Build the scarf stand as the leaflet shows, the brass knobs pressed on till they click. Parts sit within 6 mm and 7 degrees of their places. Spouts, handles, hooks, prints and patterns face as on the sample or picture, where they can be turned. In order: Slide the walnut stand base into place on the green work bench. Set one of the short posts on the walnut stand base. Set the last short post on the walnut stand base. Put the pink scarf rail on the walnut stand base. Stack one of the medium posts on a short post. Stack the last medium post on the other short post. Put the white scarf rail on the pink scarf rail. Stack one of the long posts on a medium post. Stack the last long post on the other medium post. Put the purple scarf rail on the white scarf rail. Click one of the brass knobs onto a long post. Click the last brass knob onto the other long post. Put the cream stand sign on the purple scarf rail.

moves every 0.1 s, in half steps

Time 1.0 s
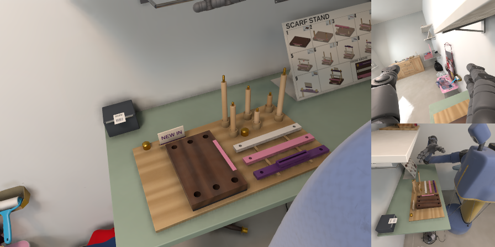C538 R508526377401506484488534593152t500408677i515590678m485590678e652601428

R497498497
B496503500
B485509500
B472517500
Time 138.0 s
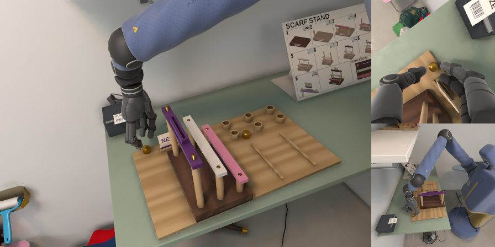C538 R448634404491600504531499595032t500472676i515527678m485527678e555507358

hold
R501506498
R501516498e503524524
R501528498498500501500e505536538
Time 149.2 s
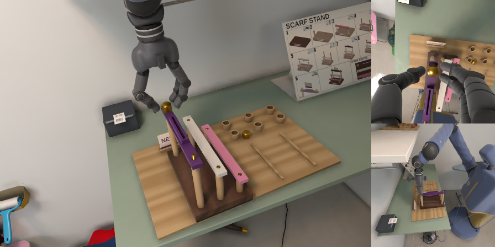C538 R475593391500600505591498541034t500470676i515527678m485527678e582489351

hold
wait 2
R498494499
R498486499502500499500
R499474496
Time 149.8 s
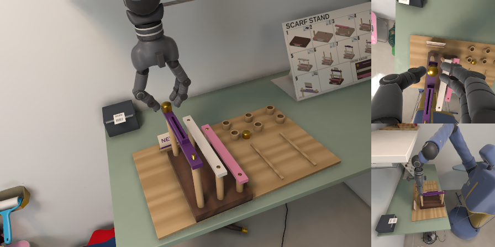C538 R475592391500600506591498541032t500472676i515527678m485527678e582488350

R499466496502500501500
R503468497505502503500
R510476499507506504500
R520486498510512505500
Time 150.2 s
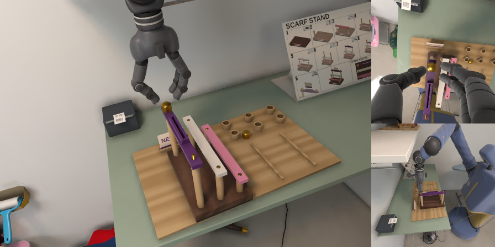C538 R476586391498600509592498539032t500472676i515527678m485527678e585486348

R531496499511520507500
R540498502509526510500e557498510
R546496507507530508500e556500512
R547500509502532506500e548508519
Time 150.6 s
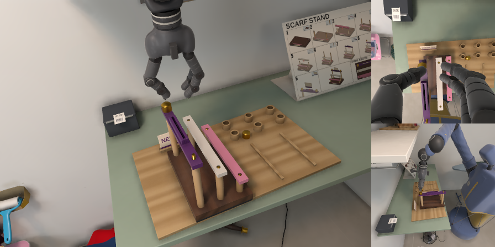C538 R485585392494598517598502522032t500472676i515527678m485527678e597485349

R543510512499534504500e536514522
R538520514497534503500
R536524514496532501500
R536530514496532499500
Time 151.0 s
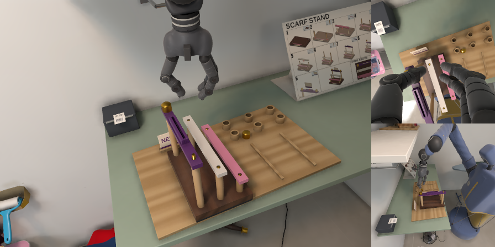C538 R494589396495599516600506496032t500472676i515527678m485527678e605488354

R535534512498534499500
R533536513498536499500
R534536515496534499500
R534538515496534501500
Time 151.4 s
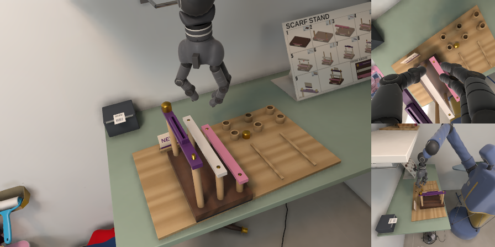C538 R502597399499599514595505470032t500472676i515527678m485527678e609493360

R536536514498536501500e518522526
R535536512498536499500e515522523
R533536513498534499500e516528526
R532538515496534499500e519530528
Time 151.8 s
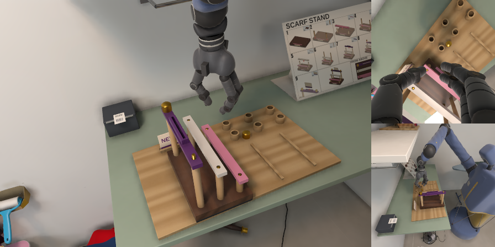C538 R510606403502599511584505445032t500472676i515527678m485527678e613498366

R534538515496534501500
R534536515498536501500e521522521
R534536515498536499500e512508507
R533536513498534499500e512508507
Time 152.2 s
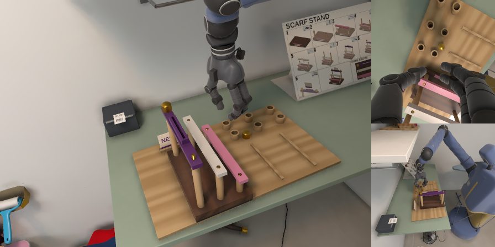C538 R518615407504600508566503425032t500472676i515527678m485527678e618502369

R534536515498534501500e520520517
R534536517498534501500
R536538516498534501500
R533536513498534501500
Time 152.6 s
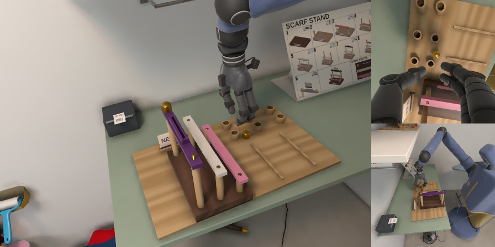C538 R526623411505600505544502410032t500472676i515527678m485527678e623508373

R529532512498532501500
R524530510498526499500
R521530508498522499500
R514526504500514500500
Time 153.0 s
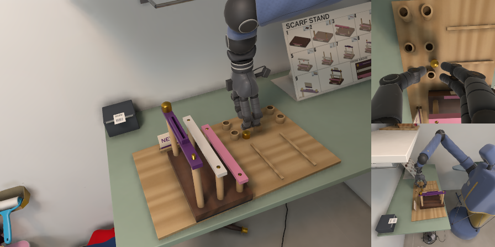C538 R532631413505600501524500403032t500472676i515527678m485527678e628514378

R506522500500506500500
R499512498
hold
hold
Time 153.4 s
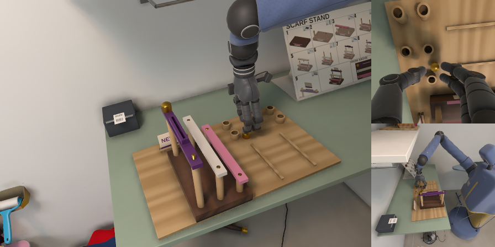C538 R533634414505600501521500402032t500472676i515527678m485527678e628516379

R499498498
hold
R497502497e498500499
R496508495
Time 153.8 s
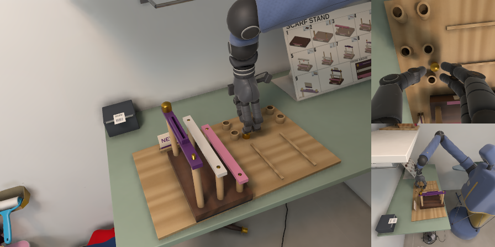C538 R533635414505600501521500402032t500472676i515527678m485527678e628516379

R498518492
R498530494501500498500
R499532496
R497524497500500500500
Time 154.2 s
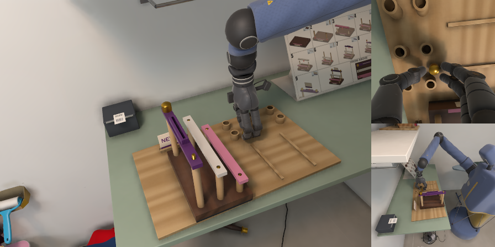C538 R532642413506600502521500402032t500472676i515527678m485527678e626519381

R499512496
R499502498
hold
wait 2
Rt500504500i500496500m500495500
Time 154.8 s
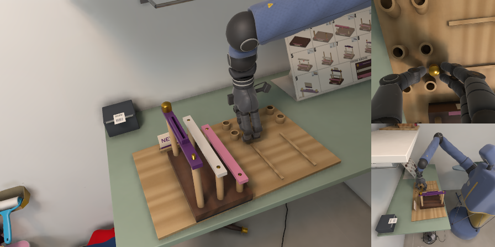C538 R532643413506600501521500402032t500472676i515527678m485527678e627520382

hold
Rt500504500i500496500
Rt500504500i500496500m500495500
Rt500504500i500496500m500495500
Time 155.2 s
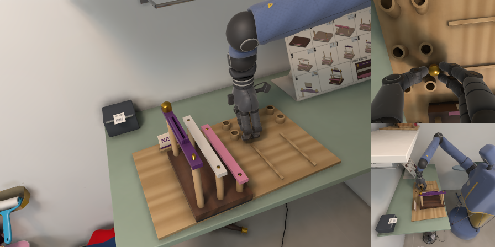C538 R532643413506600501521500402022t500477676i515522678m485522678e627520382

Rt500504500i500496500m500495500
Rt500501500i500496500m500495500
Rt500499500i500496500m500501500
Rt500502499i500499500m500498499
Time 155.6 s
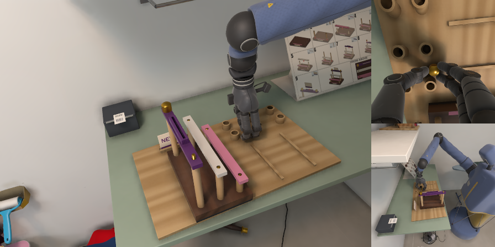C538 R532643413506600501521500402018t500478677i515519678m485518678e627520382

Rt500509497i500497498m500495498
Rt500511496i500495498m500492497
Rt500508497i500495498m500494498
R499492498t500508497i500494498m500492497
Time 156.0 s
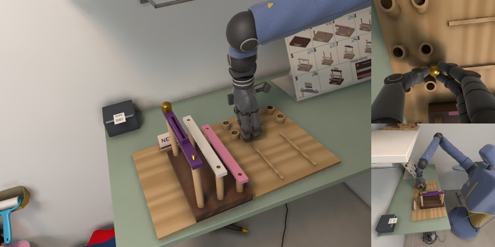C538 R532643413506600501521500402015t500481676i515519678m485518678e627520382

R499484498
R497474497
R496470493500498500500m500493498
R490464482500496500500
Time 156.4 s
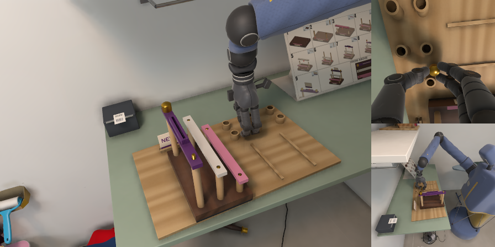C538 R532638413505600501522500402015t500481676i515519678m485518678e627518380

R484460467500490500500e491474484
R475454451499484498500
R466444435499480498500
R461440426500478500500
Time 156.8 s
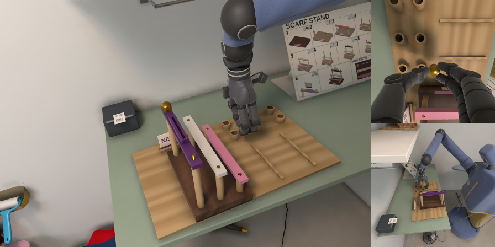C538 R527629403506600502532500405015t500481676i515519678m485518678e624510375

R462438422500476500500t500509497m500492497
R462438422499474498500t500510497i500492498m500491497e477458465
R459436420498474499500t500511496i500491497m500490497e474456462
R457436419498476501500t500512495m500489496e476460463
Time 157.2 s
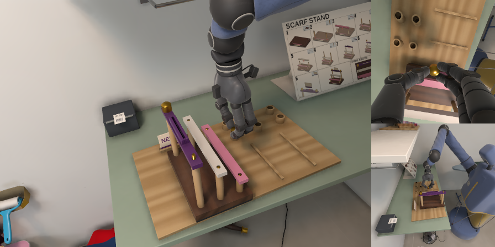C538 R519615386506600504550500413014t500481676i515518678m485518678e619500367

R459438420498476501500i500490496e477462465
R459438420498474499500e474464464
R457438421498474499500e474464462
R457440419498474501500e473464460
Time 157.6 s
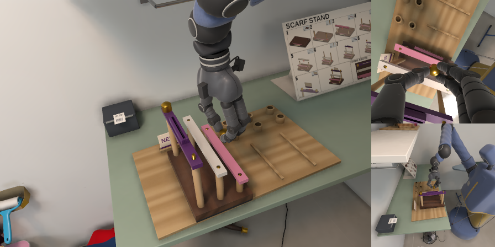C538 R510602368506600504566500425014t500481676i515518677m485517678e613491358

R457438419498474501500
R455442420498476501500
R449448421498476501500
R447458428498476501500
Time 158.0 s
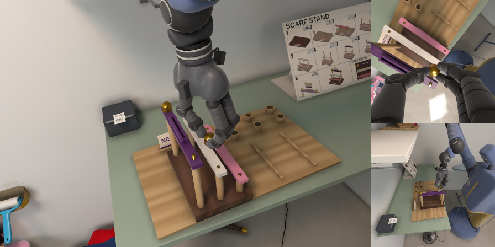C538 R500590351505600505579500439014t500481676i515518677m485517678e606483349

R450470438500480500500
R460484450500484500500
R470494463498488501500t500508498i500494498m500492498
R481502479
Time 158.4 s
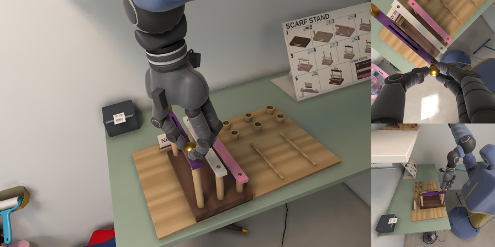C538 R491586340504600506586499450014t500481676i515518677m485517678e598481344

R491510490e495504504
R497510497t500509497m500493497
hold
hold
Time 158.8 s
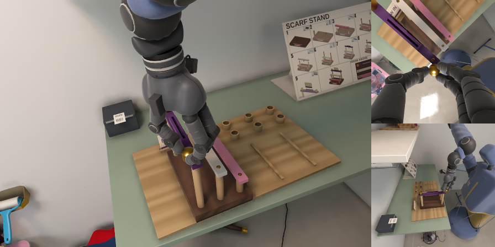C538 R490588339504600505586499450014t500481677i515518677m485517678e597481344

R497500497500498500500
hold
R501500502501500502500
R502500508
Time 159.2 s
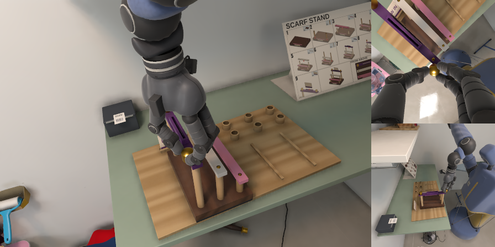C538 R490588339503600505587500450014t500481677i515518677m485517678e598481344

R507502515
R508504520501500502500
R505506517
R503508510501500502500
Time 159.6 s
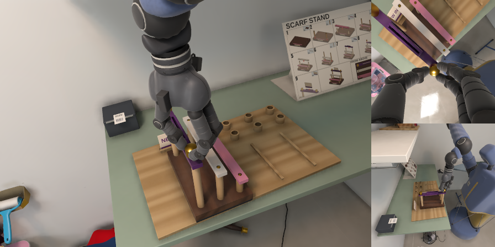C538 R491589343502600505587501450014t500481677i515518677m485517678e601483347

R501510502
R499512498
R499512496
R498510499
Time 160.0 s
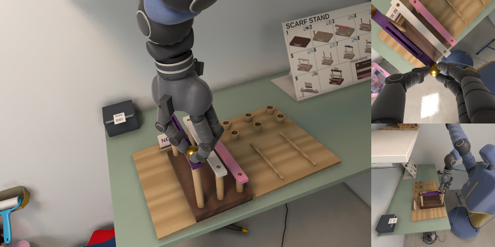C538 R492592344501600505587502450014t500481677i515518677m485517678e601484349

R498506499
hold
Rt500510496
Rt500511495i500493497m500492497
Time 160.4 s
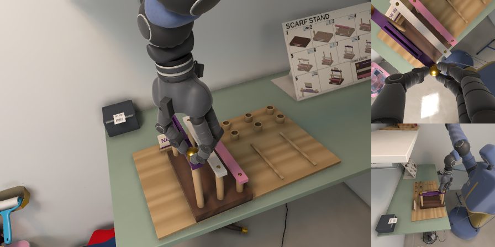C538 R492593344501600505587502450014t500481677i515518677m485517678e600484349

Rt500512495i500491497m500490497
R499502498t500521490i500484494m500483493
Rt500531483i500476489m500475488
Rt500532483i500475489m500474488
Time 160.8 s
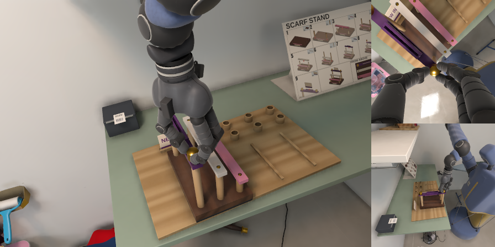C538 R492593344501600505587502450012t500482676i515518677m485517677e601484349

hold
R497506497
R498512499
R499518498
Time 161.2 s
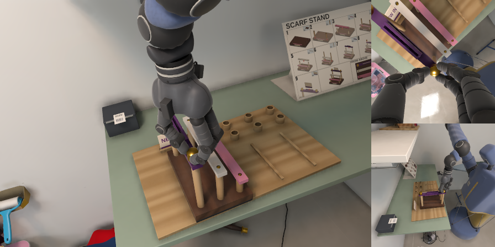C538 R492593344501600505587502450012t500482675i515517677m485516677e600485350

R499524498
R499532498
R500536500
R500540500
